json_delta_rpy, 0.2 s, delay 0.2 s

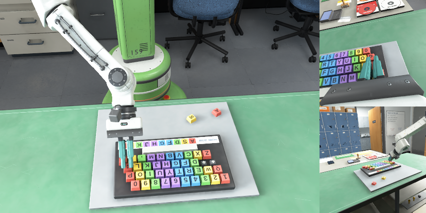R 861 -203 68, 72 -13 -68, -17 -99 0, 9. Base. Camera 1290 -223 722, -67 18 -72, 26 97 0

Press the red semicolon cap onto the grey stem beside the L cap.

{"arm": {"position": {"x": -0.4, "y": 0.4, "z": -4.5}}}
